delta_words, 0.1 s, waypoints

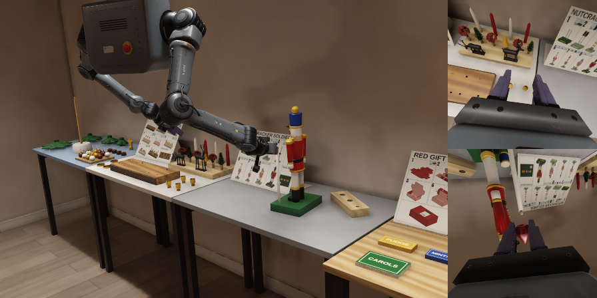R 172 456 1819, 40 31 86, -91 0 42, 27. L -282 453 2322, 52 68 52, 70 0 -71, 47. Base. Camera 1532, -2 23 97, 100 7 0

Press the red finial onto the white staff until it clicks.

R right 3 away 5 tipaway 1 tipright 1 close 27 L right 0 tipaway 0 B500500500
